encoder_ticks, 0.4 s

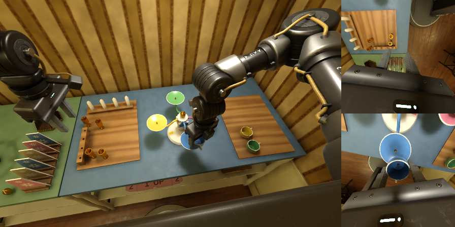R joints 93 23 -113 127 -71 -10 -14, 390 -164 970, 0 0 -100, 43 -90 0, 57. L joints 134 32 -126 131 -59 21 -100, 411 233 1163, 0 0 -100, -97 24 0, 38. Torso joints 842. Base. Camera 123 -13 1529, 59 -9 -80, -16 -99 0
3108,2305,768,3488,1242,1929,1894,57,3569,2409,615,3543,1380,2285,909,38,842,0,0,2048

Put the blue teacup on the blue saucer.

3081,2286,766,3394,1256,1935,1811,47,3570,2409,616,3545,1381,2285,912,38,842,0,0,2048
